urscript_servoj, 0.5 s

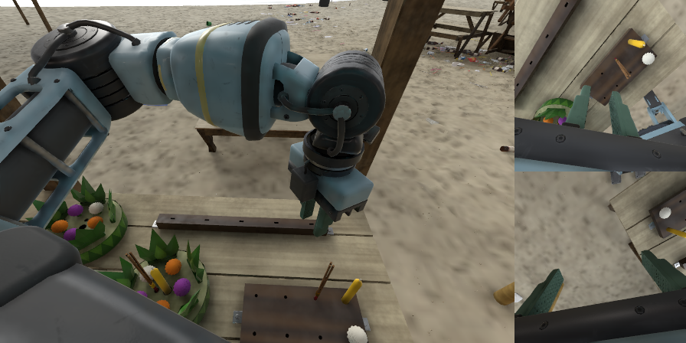R joints 9 118 31 128 -57 86 -132, 325 -327 336, 0 0 -100, 0 100 0, 110. L joints 125 21 -91 109 -74 89 45, 390 32 267, -2 -2 -100, -68 -74 2, 28. Torso joints 464. Base. Head 23 42. Camera 153 32 569, 68 29 -67, 39 -92 0
servoj([0.1514, 2.0656, 0.5382, 2.2427, -0.9942, 1.5048, -2.3095]) # right
rq_move(0) # right
servoj([2.1734, 0.3589, -1.5870, 1.8964, -1.2878, 1.5495, 0.7911]) # left
rq_move(191) # left
set_torso([0.464])
set_base([0.000, 0.000, 0.0000])
set_head([0.3957, 0.7343])

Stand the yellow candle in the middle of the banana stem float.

servoj([0.1473, 2.0665, 0.5376, 2.2430, -0.9951, 1.5014, -2.3093]) # right
servoj([2.0792, 0.0542, -1.6631, 1.6761, -1.4014, 1.4811, 0.6226]) # left
